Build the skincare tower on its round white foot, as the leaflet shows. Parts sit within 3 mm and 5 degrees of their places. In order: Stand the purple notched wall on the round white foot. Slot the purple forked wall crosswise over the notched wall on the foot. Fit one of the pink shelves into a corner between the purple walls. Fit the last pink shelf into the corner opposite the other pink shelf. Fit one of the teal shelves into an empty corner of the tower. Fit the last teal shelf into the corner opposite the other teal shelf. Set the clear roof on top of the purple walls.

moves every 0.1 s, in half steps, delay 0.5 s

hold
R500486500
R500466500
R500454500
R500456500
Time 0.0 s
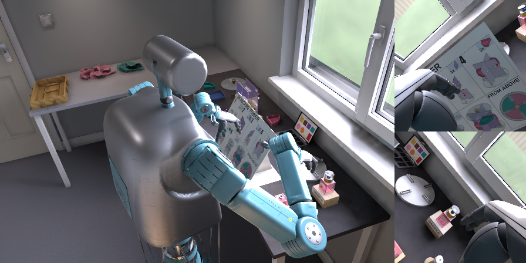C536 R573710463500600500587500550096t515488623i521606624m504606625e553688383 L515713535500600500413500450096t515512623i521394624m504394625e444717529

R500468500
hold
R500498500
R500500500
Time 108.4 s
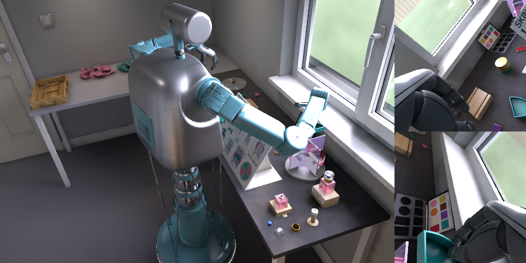C536 R616721559502600498538501592000t516541624i521554625m504553625e567684480 L498696674500600500400500503016t515469624i521438626m504437625e405658662

R498540499
R501522498
hold
hold
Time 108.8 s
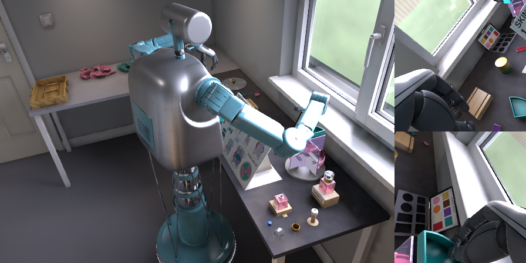C536 R616728559502600498538501592000t516541624i521554625m504553625e565686480 L498696674500600500400500503016t515469624i521438626m504437625e405658662

hold
R498504496
R497508493
R496508492
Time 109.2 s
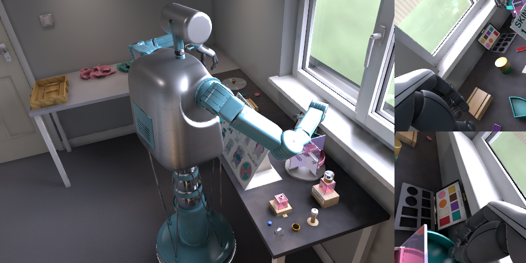C536 R615736559502600498538501592000t516541624i521554625m504553625e564689480 L498696674500600500400500503016t515469624i521438626m504437625e405658662

R497508493499502502500
R499510494
R499514497
R500514500
R502512501
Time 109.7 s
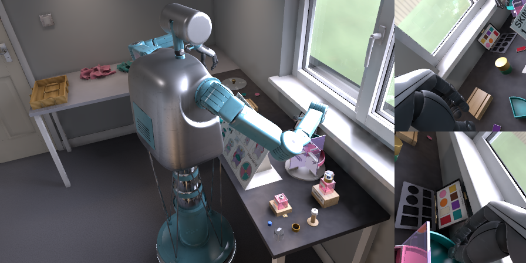C536 R615737558502600498538501592000t516541624i521554625m504553625e563689480 L498696674500600500400500503016t515469624i521438626m504437625e405658662

R501506503
hold
hold
R500500500
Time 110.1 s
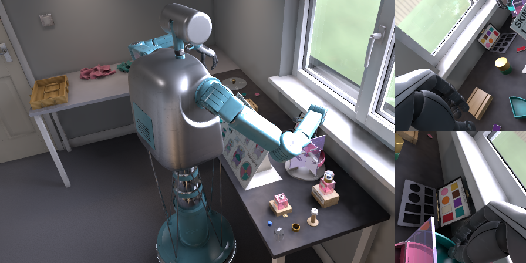C536 R615739557501600497539502592000t516541624i521554625m504553625e563690479 L498696674500600500400500503016t515469624i521438626m504437625e405658662

Rt500509497i500495498m500496498
Rt500503499i500498499m500499499
Rt500499500i500501500m500501500
Rt500499500i500501500
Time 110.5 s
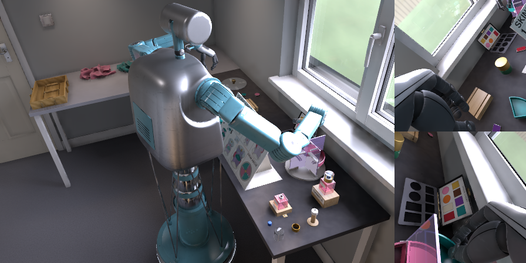C536 R615741557501600497539502592000t516541624i521554625m504553625e562690480 L498696674500600500400500503016t515469624i521438626m504437625e405658662

Rt500498500i500502500m500502500
Rt500498500i500502500m500503500
Rt500494500i500506500m500507500
Rt500493500i500506500m500507500
Ri500504500
hold
Rm500501500
hold
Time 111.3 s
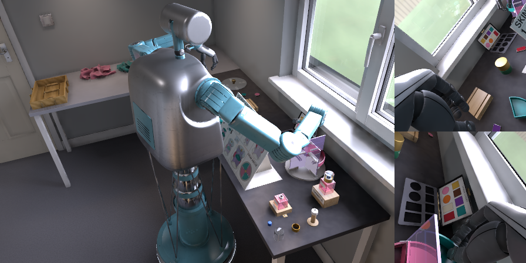C536 R615741557501600497539502592002t515539625i521557625m504555625e562690480 L498696674500600500400500503016t515469624i521438626m504437625e405658662

R500498500
R500484500
R500468500
R500458500
